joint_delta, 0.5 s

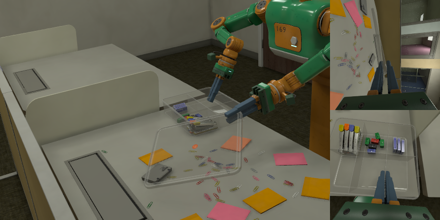R joints 47 63 -78 139 -153 82 82, 348 -182 44, 51 -3 -86, -6 -100 0, 2. L joints 102 51 -143 114 159 60 -138, 526 211 162, 97 -5 -23, 23 0 97, 9. Torso joints 731. Camera 1130 1105 668, -38 -84 -40, -89 45 -10

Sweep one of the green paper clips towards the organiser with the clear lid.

R470486479455461462502502 L447479505464467516531497 T522
